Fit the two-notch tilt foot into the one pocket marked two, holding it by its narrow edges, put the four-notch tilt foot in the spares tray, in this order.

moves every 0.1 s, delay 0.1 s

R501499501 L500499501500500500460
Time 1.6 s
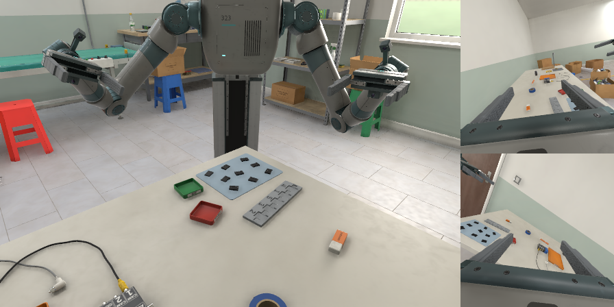C528 R417547424567514427437459434128e377593537 L577551419433507426426503567128e620607529

L495502501500502499460
L486507501500506498460
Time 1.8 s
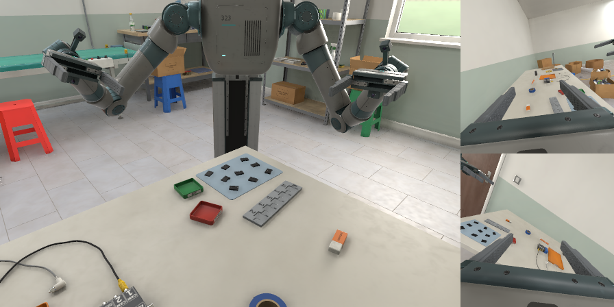C528 R417547424567514427437459434128e377593537 L576552419433507426426503567089e620607529

L474514501501512496467
R500499501 L463521501501517494500
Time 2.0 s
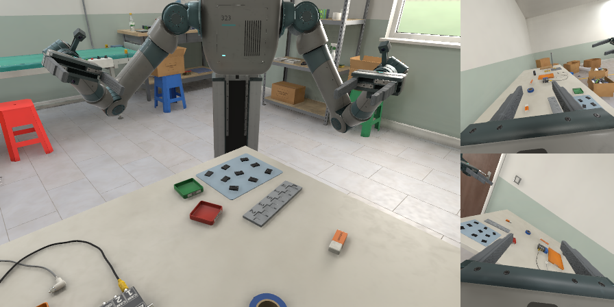C528 R417547424567514427437459434128e377593537 L571554419428509432432505573056e620606528

L456525501502521492500
L453527501501522491500
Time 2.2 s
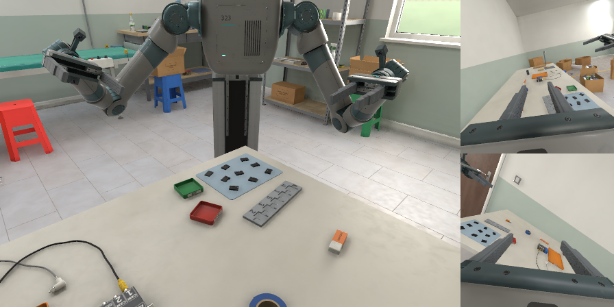C528 R417547424567514427437459434128e377593537 L563559419420513441441507581056e620605524

L453527502502523491500e495491469
L453527502502522491500
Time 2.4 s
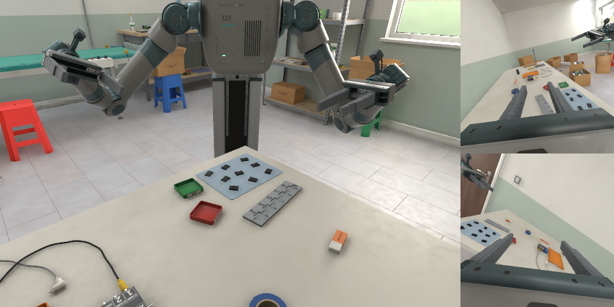C528 R417547424567514427437459434128e377593537 L556564419414518452453509588056e620604520

L453526502502523491500
L454527502501522491500
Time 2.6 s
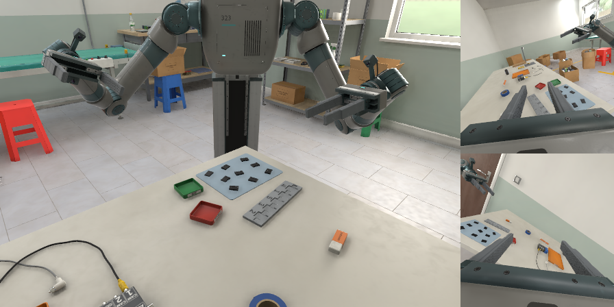C528 R417547424567514427437459434128e377593537 L549567419411522460462510592056e618602514

L455527503501523491500
L455527503502522492500
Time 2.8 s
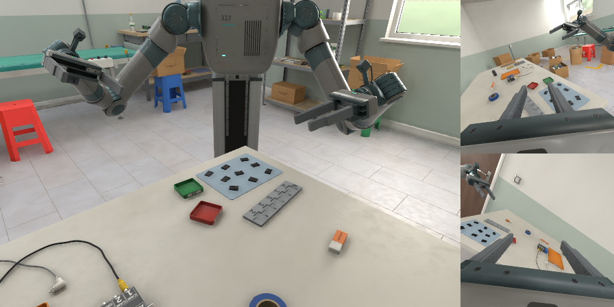C528 R417547424567514427437459434128e377593537 L540573419407528476478511597056e616600508

L455526503502522491500e477486459
L456527502502522491500e473486459
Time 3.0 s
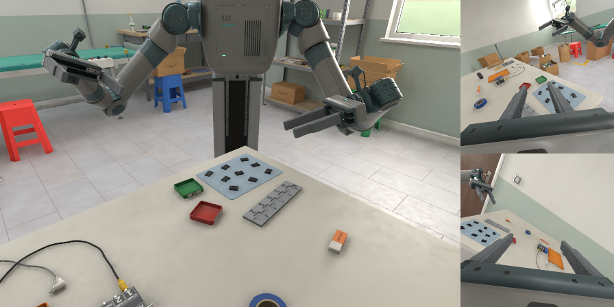C528 R417547424567514427437459434128e377593537 L534576419406531485488511599056e613598502

L456527502501522491500
L457528502501522491500
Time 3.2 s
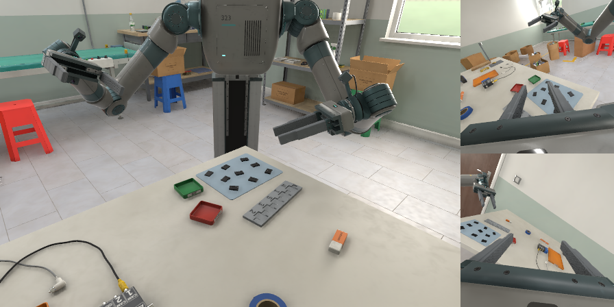C528 R417547424567514427437459434128e377593537 L527581419407536497501510599056e608596495

L458528503501522491500
L458528503502522491500
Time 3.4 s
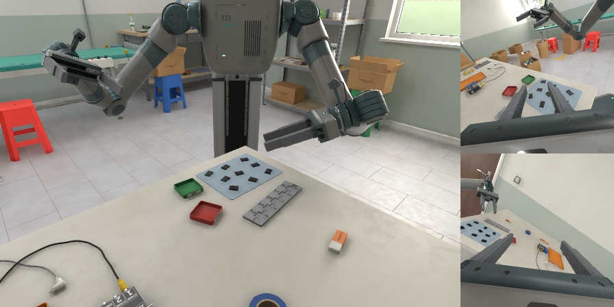C528 R417547424567514427437459434128e377593537 L519586420409540510515509599056e603593488

L459529502502522491500
L459530501501522491500
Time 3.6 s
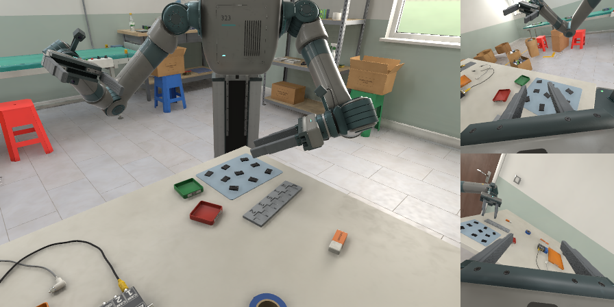C528 R417547424567514427437459434128e377593537 L510592420414545525531506595056e597589481

L461529501501521491500
L464527501501520491500
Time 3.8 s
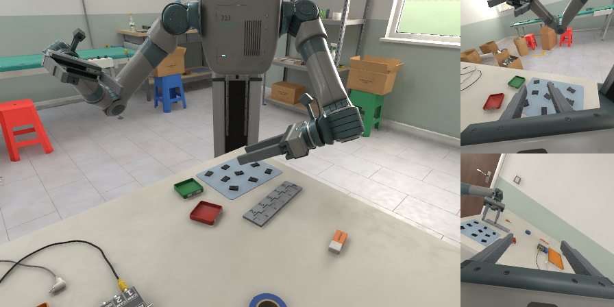C528 R417547424567514427437459434128e377593537 L505596420419548533540504591056e589584475

L470523502501516493500
L478518502500512494500
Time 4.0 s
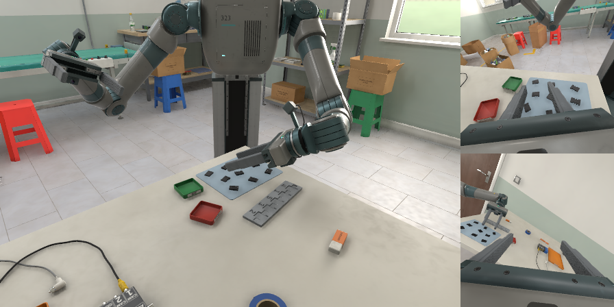C528 R417547424567514427437459434128e377593537 L498601420426551544552501586056e582579469

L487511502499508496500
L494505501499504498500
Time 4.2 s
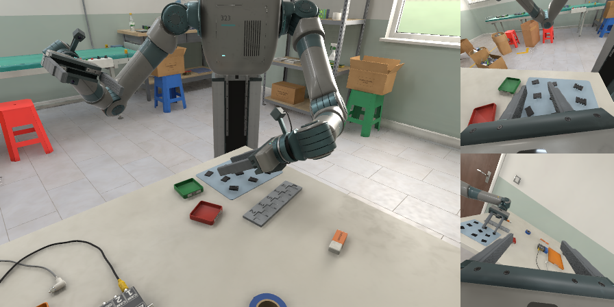C528 R417547424567514427437459434128e377593537 L496603420429553547555500584056e577577467

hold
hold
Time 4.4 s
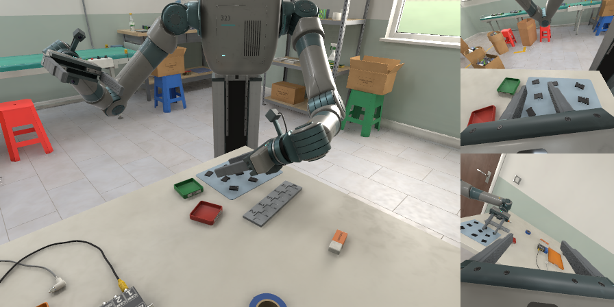C528 R417547424567514427437459434128e377593537 L496604420430553548556500583056e576576466

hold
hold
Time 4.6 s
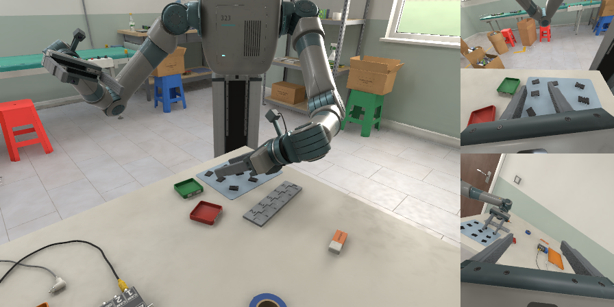C528 R417547424567514427437459434128e377593537 L496604420430553547556500583056e576576466

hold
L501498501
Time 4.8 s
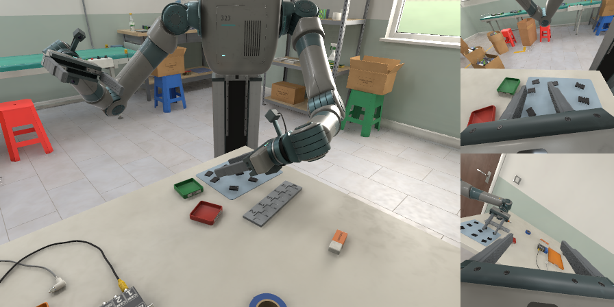C528 R417547424567514427437459434128e377593537 L496604420430553547556500583056e576576466

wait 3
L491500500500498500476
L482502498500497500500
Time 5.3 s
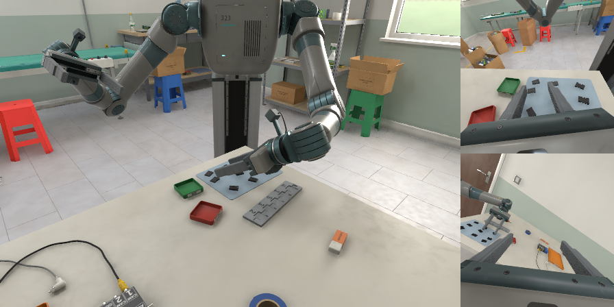C528 R417547424567514427437459434128e377593537 L496604420430553547556500583053e576576466

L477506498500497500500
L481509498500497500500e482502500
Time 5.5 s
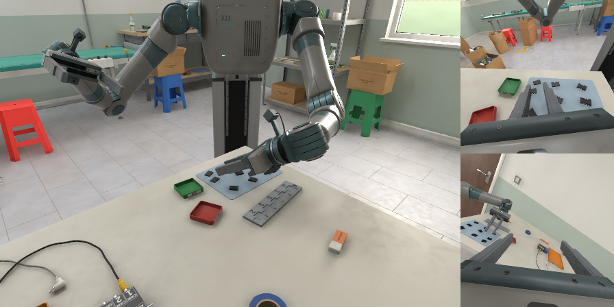C528 R417547424567514427437459434128e377593537 L491604419429553546554500584032e574576466

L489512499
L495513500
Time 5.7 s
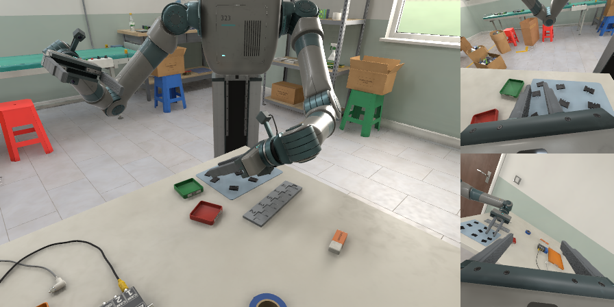C528 R417547424567514427437459434128e377593537 L489606419428553545553500585032e571577467

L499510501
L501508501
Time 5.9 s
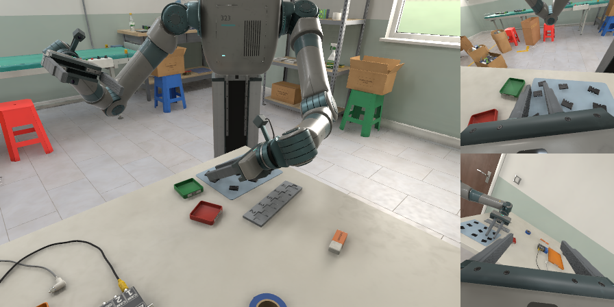C528 R417547424567514427437459434128e377593537 L488608419428553545553500585032e571577467

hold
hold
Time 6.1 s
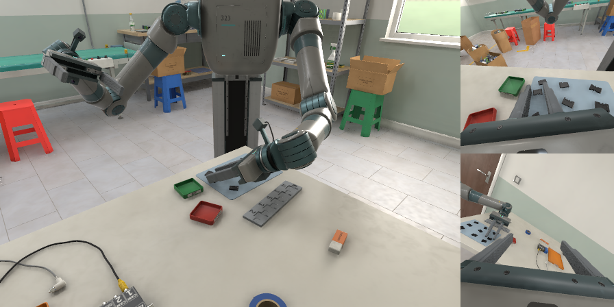C528 R417547424567514427437459434128e377593537 L488610419428553545553500585032e571577467

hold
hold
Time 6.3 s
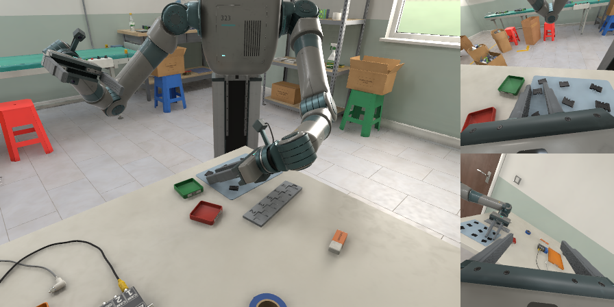C528 R417547424567514427437459434128e377593537 L488610419428553544553500585032e570577467

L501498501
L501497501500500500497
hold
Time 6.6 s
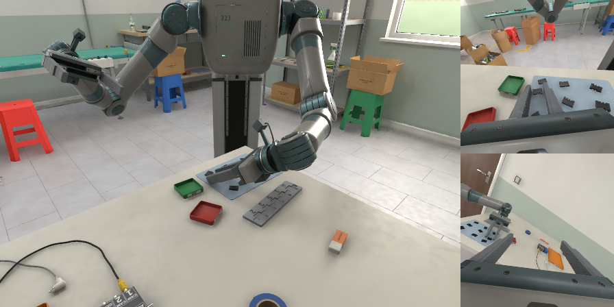C528 R417547424567514427437459434128e377593537 L488610419428553544553500585029e571577467

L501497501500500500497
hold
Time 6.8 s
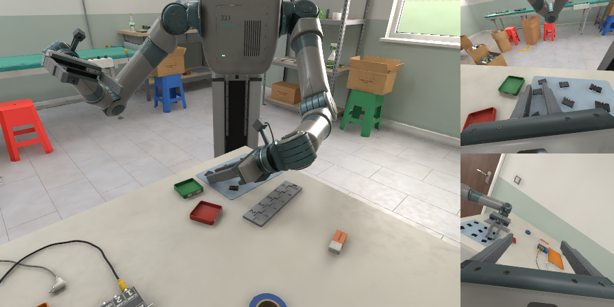C528 R417547424567514427437459434128e377593537 L488609419428553545552500585026e571577467

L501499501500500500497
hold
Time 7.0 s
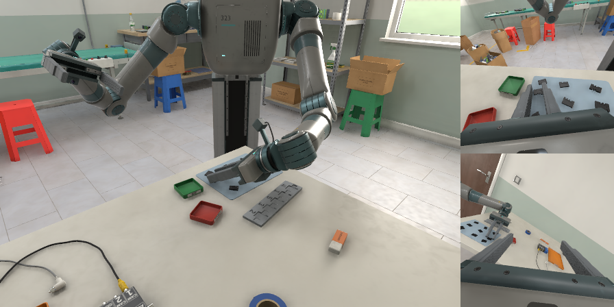C528 R417547424567514427437459434128e377593537 L488609419428553545552500585024e571577467

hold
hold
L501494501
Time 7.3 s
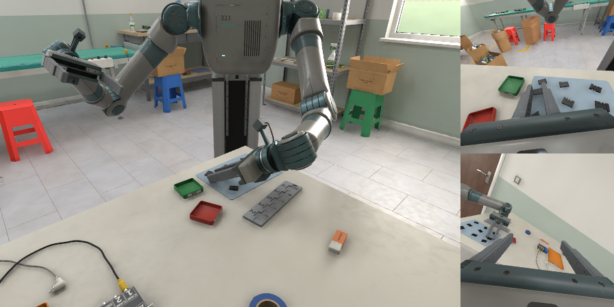C528 R417547424567514427437459434128e377593537 L488609419428553545553499585024e571577467

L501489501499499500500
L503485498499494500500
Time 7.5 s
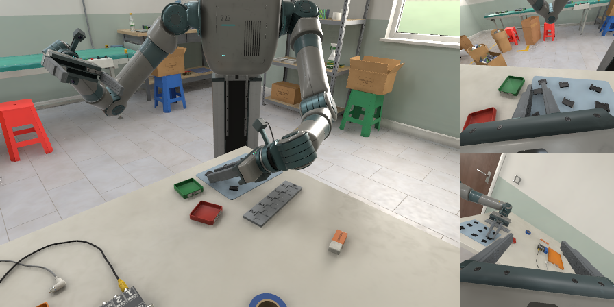C528 R417547424567514427437459434128e377593537 L488608419428554544552500585024e571577467

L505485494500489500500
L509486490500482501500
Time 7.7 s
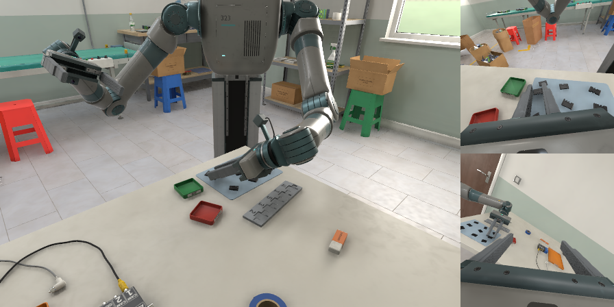C528 R417547424567514427437459434128e377593537 L489606418426554540548500588024e573579468

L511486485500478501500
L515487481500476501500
